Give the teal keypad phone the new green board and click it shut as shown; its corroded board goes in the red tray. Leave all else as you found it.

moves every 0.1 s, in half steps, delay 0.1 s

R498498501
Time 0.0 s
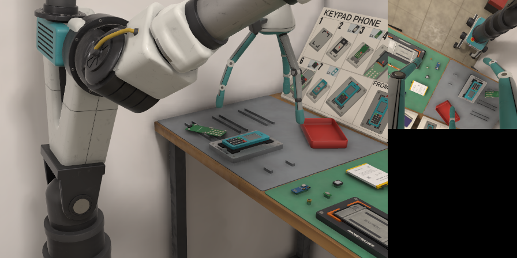C523 R540588487500600500452500587175t500404700i583548700m417548700e549503400

R497500505t500506500i495497500m505497500
R493504511500498500500t500512500i490494500m510494500e511512507
R491508522500494500500t500512500i490494500m510494500e521516517
R488514532500490500500t500511500i491495500m509495500e528520529
R485522546500486500500t500511500i490495500m510495500e528510548
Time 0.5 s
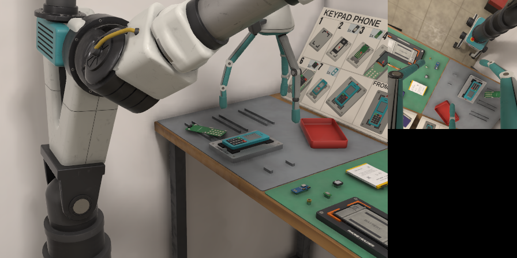C523 R540589488500600500451500587160t500414700i575543700m425543700e550504401

R480528557500482500500t500511500i491495500m509495500
R475534570500476498500t500511500i491495500m509495500
R471540579500472498500t500511500i491494500m509494500
R469544587500468500500t500511500i491494500m509494500
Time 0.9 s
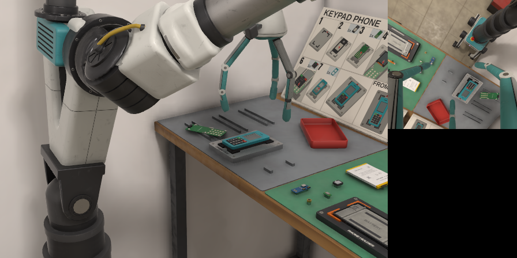C523 R537593496500600500443500582129t500430700i562536700m438536700e554504411

R468546593502466500500t500511500i490494500m510494500
R468548593502464500500t500511500i490495500m510495500
R468550593502464500500t500511500i490495500m510495500
R469554589502464499500t500512500i490494500m510494500e514520606
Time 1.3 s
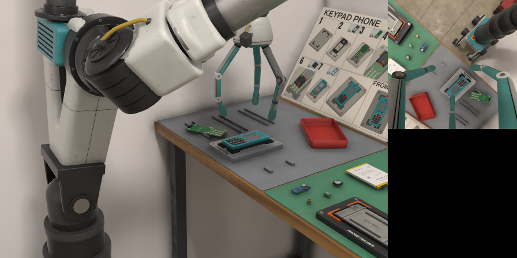C523 R533600510500600499429500571099t500445700i549528700m451528700e558504429

R472558584502466499500t500512500i490494500m510494500e512524599
R475562570502470500500t500505500i491494500m509494500e507528590
R479566555500474500500t500504500i496497500m504497500e512534573
R485562538500480500500t500503499i498499499m502499499
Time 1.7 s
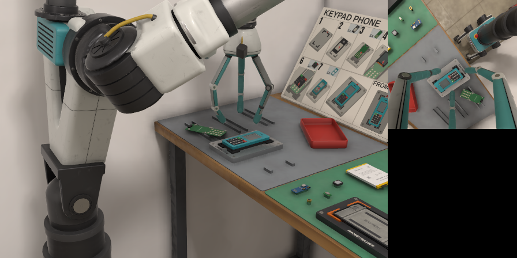C523 R529609523500600500417500556070t500459700i536521700m464521700e560507446

R491556520502486500500t500511498i490495498m510495498
R495544511502490499500t500501500i498499500m502499500
R497532503t500497501i501501501m499501501
R498520501
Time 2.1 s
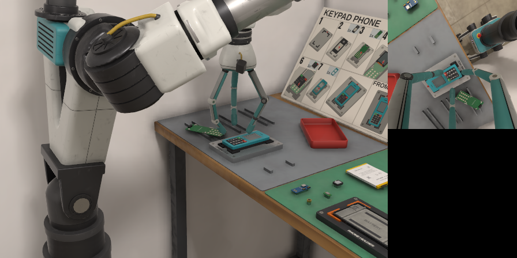C523 R528619528500600500412500548054t500467699i529517699m471517699e562512454

R496510501500500500500
hold
hold
hold
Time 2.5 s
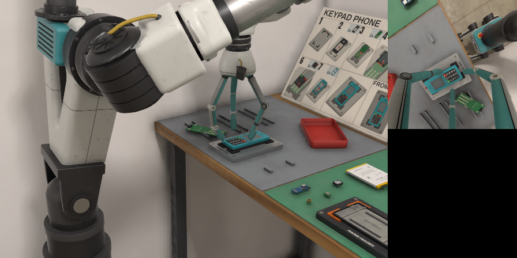C523 R528622528500600500412500547063t500462700i533519700m467519700e562513455

hold
hold
R496496501
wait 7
R498510501
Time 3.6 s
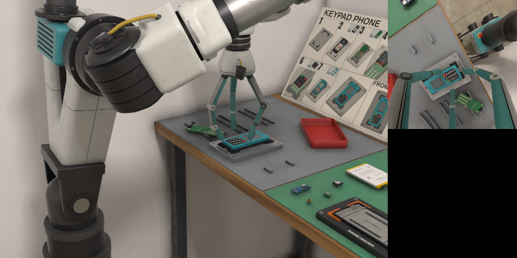C523 R527621528500600500412500547063t500462700i533519700m467519700e562513455

R500522500
R500532500
R500534500
R498526500
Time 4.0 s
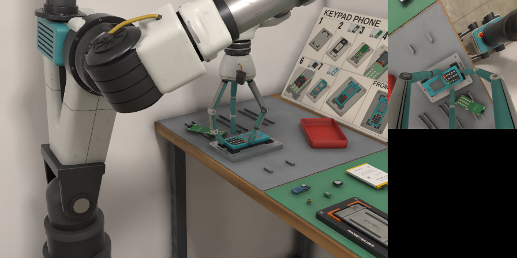C523 R528625528500600500412500547064t500462700i533519700m467519700e562514456

hold
R498506501
hold
hold
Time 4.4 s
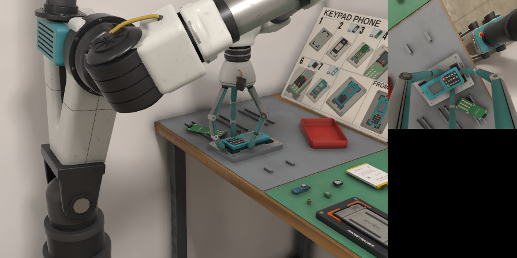C523 R528628528500600500412500547064t500462700i533519700m467519700e563516457

hold
Rt500503500i497498500m503498500
Rt500509500i492495500m508495500
Rt500512500i489494500m511494500
Rt500502499i498498499m502498499
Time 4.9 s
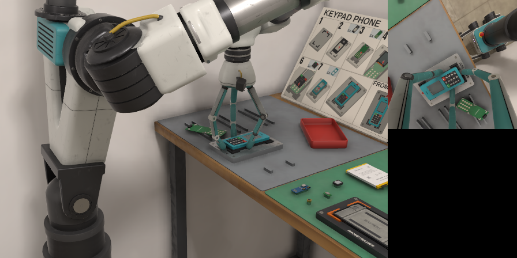C523 R528628528500600500412500547053t500466700i528516700m472517700e563516457

Rt500508497i493496497m509494496
Rt500515495i484491494m518488493
Rt500518495i480489494m522486493
Ri482489495
Rm520485494
R498496501i483490495
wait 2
R498494501
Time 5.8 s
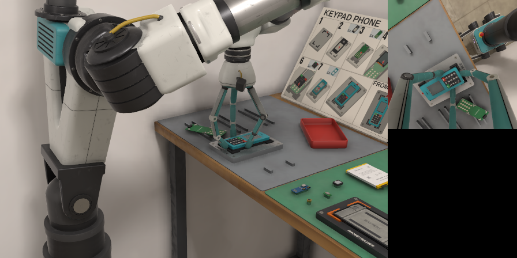C523 R528628528500600500412500548048t500468698i524514698m473517699e563516457

R498492501
R498490501
R498490501m520483494
R498488501
R498486500
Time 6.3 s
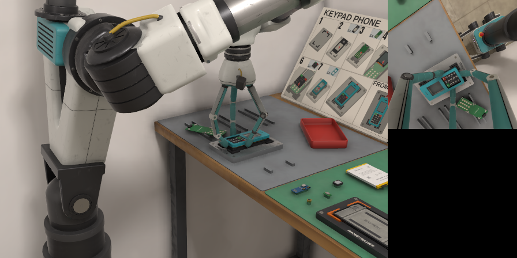C523 R528627528500600500412500547047t500469698i523514698m473517699e563516456

hold
hold
hold
Rm520482493
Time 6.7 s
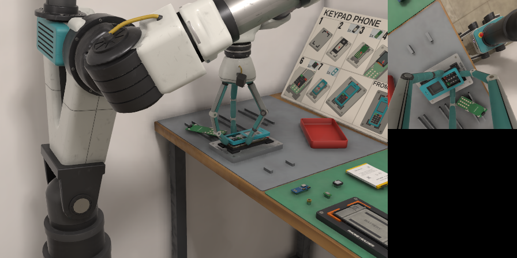C523 R528625528500600500412500547047t500469698i523514698m473516699e563515456

hold
hold
R498488501
R497480503
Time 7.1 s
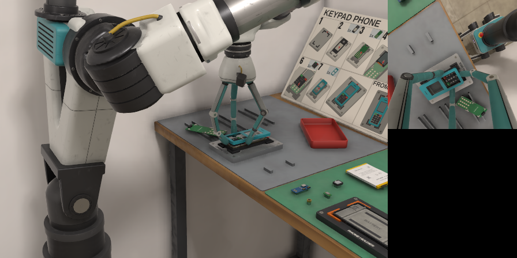C523 R528625528500600500412500547047t500468698i523514698m472516699e563515456

R498472518
R501472537
R505478567
R510488595502500500500i486490495
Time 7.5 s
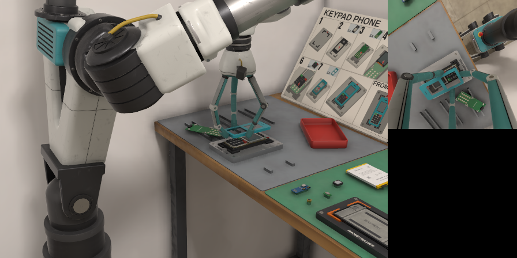C523 R528622531500600500412500547047t500468698i523514698m472516699e562514456

R512498616
R515506629
R515514629e477534595
R513522620502498500500
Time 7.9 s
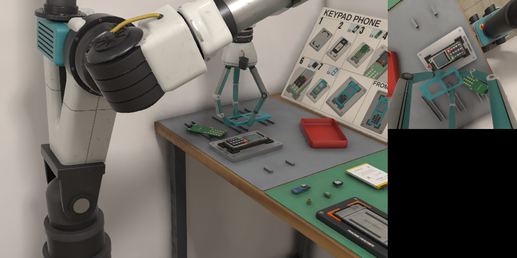C523 R531622549499600500412499547047t500468698i523514698m472516699e560517469

R509532591
R506538563
R502534535504500499500
R500524516
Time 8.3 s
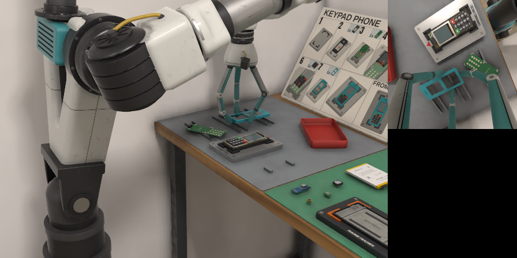C523 R533627563499600500412499547047t500468698i523514698m472516699e557523482

R499514506502500499500
R498506501i487491496m521482492
hold
hold
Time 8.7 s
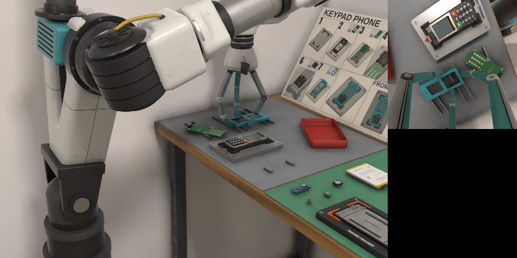C523 R533629565499600501412499547047t500468698i523514698m472515699e557525483

hold
R496500499
R496504501500498498500
R496506501
R496506501
R498504500
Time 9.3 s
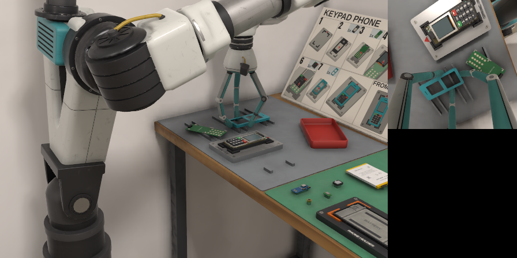C523 R533630565500600502411499546047t500468698i523513698m473515699e556525483

R498504500
Ri488492496m521481492
hold
hold
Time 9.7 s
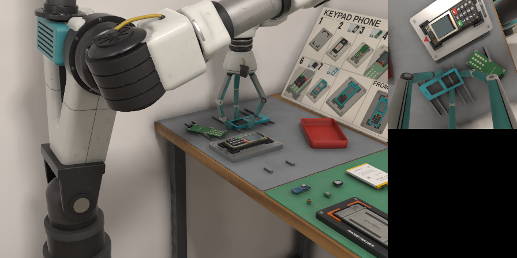C523 R533631565500600502411499546047t500468698i523513698m472515699e557526484

hold
Rt500508499i494496499m510491497
Rt500501500i500500501m500500501
Rt500499500i501500500m499500500
Rt500499500i501501500m499500500
Rt500498499i501501499m499500499
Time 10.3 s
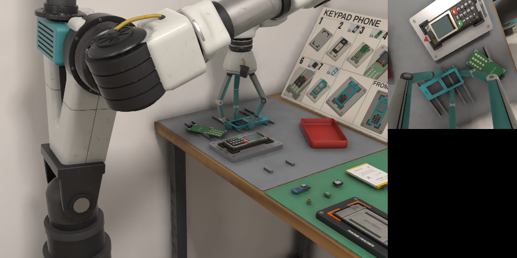C523 R533631565500600502411499546051t500466699i524514699m471517700e557526484

Rt500498500i502501500m498501500
Rt500498500m498501500
Ri504502500
Rt500500501i505503500m499501500
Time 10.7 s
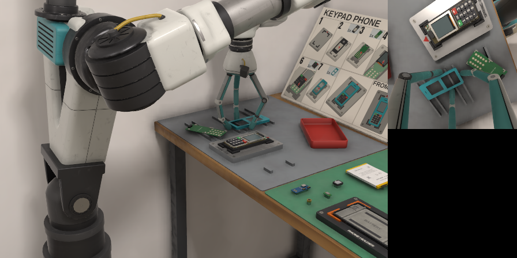C523 R533631565500600502411499546055t500463698i526515699m469517699e557526484

Ri505503501
hold
hold
R498488501
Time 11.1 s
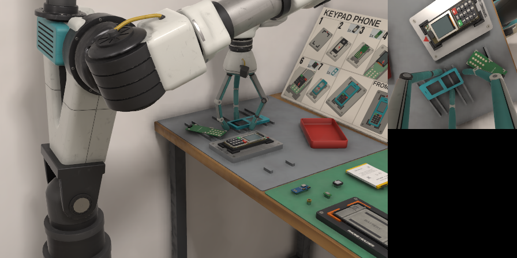C523 R533631565500600502411499546060t500463699i532519700m468518699e557526484

R498476501t500499500
R498460501
R498450500
R498454500
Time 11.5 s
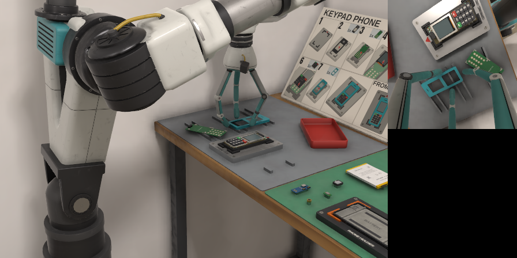C523 R533627565500600502411499546061t500463699i532519700m468518699e556525483

R496462499
R496476501
hold
R498494501
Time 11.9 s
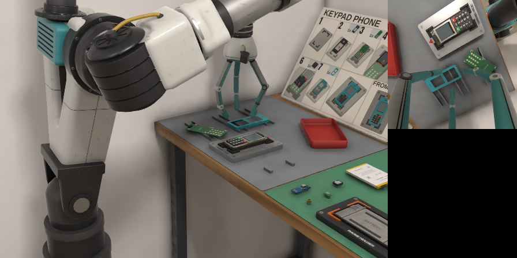C523 R533622565500600502411499546061t500462699i532519700m468518699e556521482

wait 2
Rt500497501i503501501m497502501
Rt500483503i515508503m485509503
Rt500464503i533519503m467519503
Rt500452500i542525500m458525500
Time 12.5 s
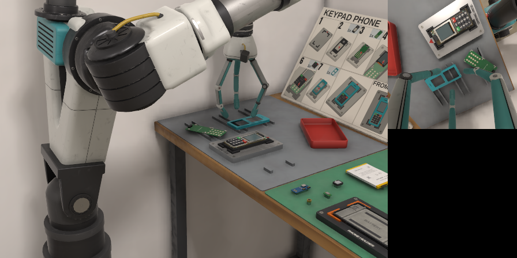C523 R533622565500600502411499546074t500456701i537521701m463521701e556521482

Rt500463497i534520496m466520497
Rt500480496
Rt500494498
hold
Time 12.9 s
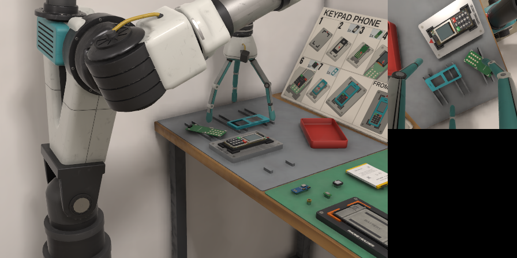C523 R533622565500600502411499546175t500405700i582548700m418548700e556521482

hold
R497498495t500506500i495497500m504497499
R496498489t500512500i490494500m509494499
R496496481498500500500t500512500i490494500m509495500
R494496474t500512500i490494500m510495500
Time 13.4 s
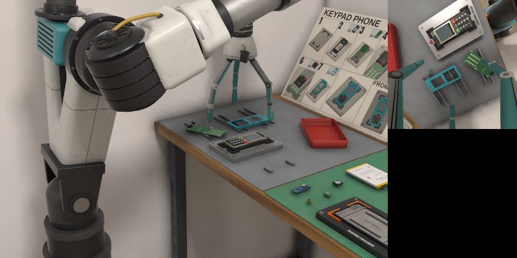C523 R532622564500600502411499546160t500414700i575543700m424543699e556521481

R492494465t500512500i490494500m511494500
R492494457t500512500i490494500m510494500
R490494446499502498500t500512500i490494500m510494500
R490492438t500512500i490494500m510494500
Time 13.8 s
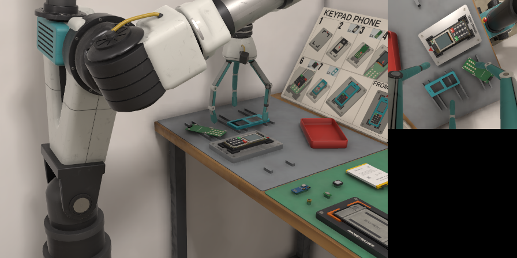C523 R532621558500600501411500546130t500430700i562536700m437536700e557520478

R488492429t500512500i490494500m510494500
R487492423496500499500t500512500i490494500m510494500
R486492421496500499500t500512500i490494500m510494500
R486492421t500512500i490494500m510494500
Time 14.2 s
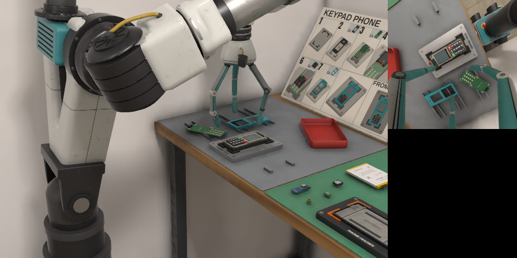C523 R530620547501600500412501547099t500446700i549528700m451529700e559516470

R487494425496502499500t500512493i490494500m510494500e509480445
R489498432t500512482i490494490m510494492
R490502440t500512471i490494480m510494482
R490506448t500507482i490494471m510494472
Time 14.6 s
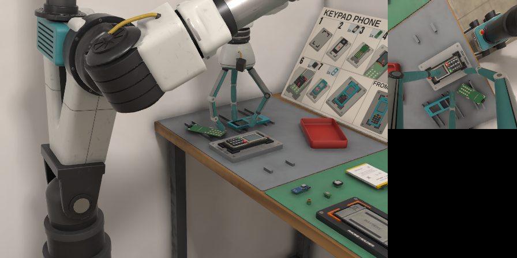C523 R529620535502600499412502547064t500464685i534519693m465520694e560513461

R493510461498500500500t500504488i497499487m504498485
R494514474i497499489m503499487
R495516486t500502498i498499500m502499501
R496514493t500508496i490494495m510494497
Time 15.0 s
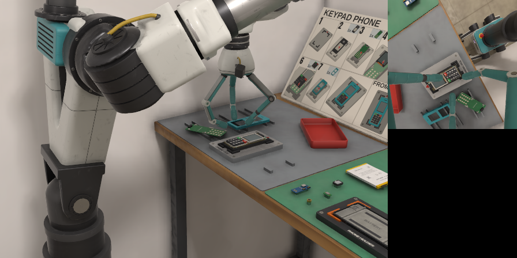C523 R528622529502600499412502547047t500470668i526515670m474515670e561512457

Rt500502499i499499499m501499499
Rt500497500i502501497m498501495
Rt500495502
Rm498501499
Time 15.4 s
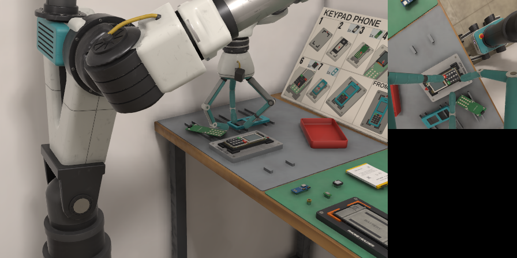C523 R528623528502600498412502547041t500473667i523513668m476514669e561513457

hold
R498498501
R498500501
R498508501
R498520501
R498536501
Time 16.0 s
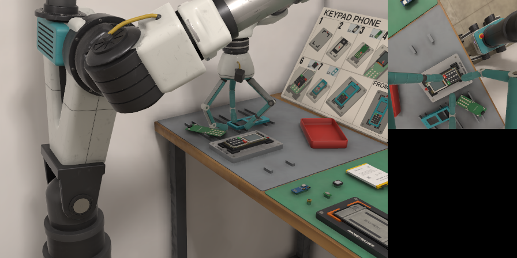C523 R528623528502600498412502547046t500470668i525515667m474515668e562513457

R498546501
R498546500
R498538501500500498500
R498524500
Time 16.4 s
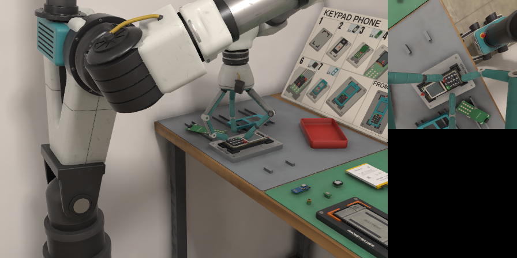C523 R528631528502600498412502547046t500470668i525515667m474515668e563516459

R498514500
hold
hold
hold
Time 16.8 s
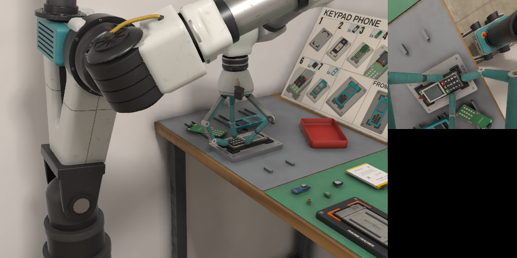C523 R528633528502600498412503547046t500470668i525515667m474515668e563518461

hold
Rt500506500i495497500m505497500
Rt500511500i490494500m510494500
Rt500512500i490494500m511494500
Rt500500499i500500499m501500499
Rt500503497i499499498m504497496
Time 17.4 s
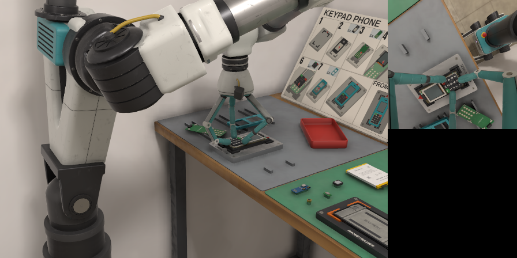C523 R528633528503600498412503547032t500477668i518511668m480512669e563518461

Rt500505495i496498496m506495494
Ri495497497
Rt500506498i495497498m506494497
hold
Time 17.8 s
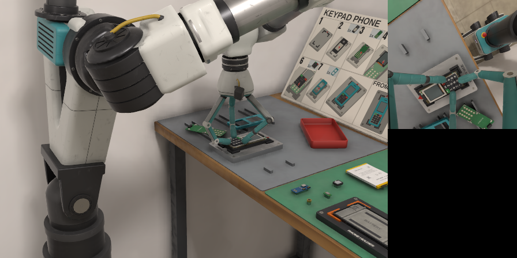C523 R528633528502600498412503547032t500478667i518510666m480513667e563518461

hold
R496496501
R498492501
R498488501
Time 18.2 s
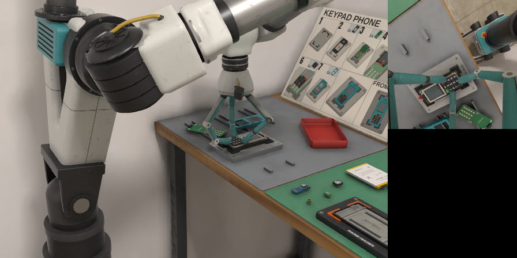C523 R528633528503600498412503547031t500477667i517510666m480513667e563518461

R498486501
R496484499
R498482500
R511478498
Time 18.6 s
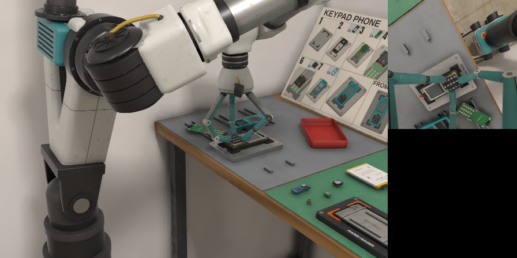C523 R528632528503600498412503547031t500477667i517510666m480512667e563517460

R528476496
R555480494
R578488492
R601500489e517516446
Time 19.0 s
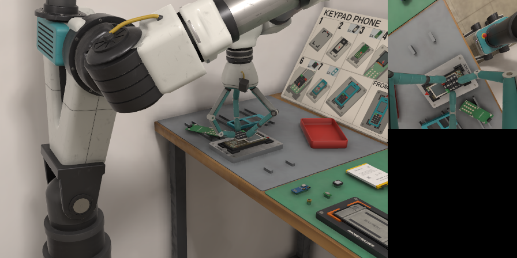C523 R531628528502600498412503547031t500477667i517510666m480512667e563516457

R614508488e518524449
R616516488
R609522489m505493497
R589530490
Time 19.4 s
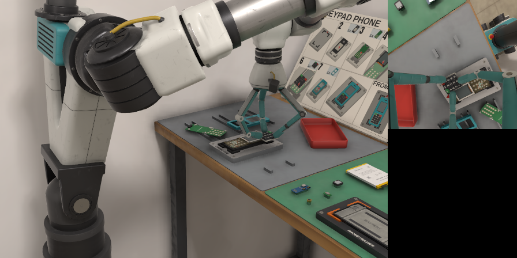C523 R548629526502600498412503547031t500478667i517510666m480512667e566519449

R568534491
R542534496
R523528497
hold
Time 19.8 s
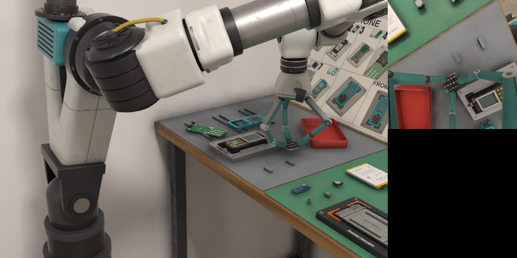C523 R561634524502600498412503547031t500477668i517510666m480512667e568525445

hold
R498500501500500498500
hold
hold
